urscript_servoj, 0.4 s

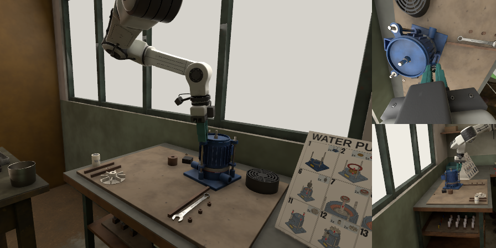R joints -88 84 117 134 -59 -70 3, 589 112 186, 16 1 -99, -81 -57 -14, 12. Torso joints 567. Base. Camera 114 -444 378, 57 80 -20, 82 -58 4
servoj([-1.5413, 1.4693, 2.0377, 2.3352, -1.0219, -1.2233, 0.0517])
rq_move(222)
set_torso([0.567])
set_base([0.000, 0.000, 0.0000])

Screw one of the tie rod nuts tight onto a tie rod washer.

servoj([-1.5365, 1.4744, 2.0419, 2.3428, -1.0078, -1.2239, 0.8725])
rq_move(255)
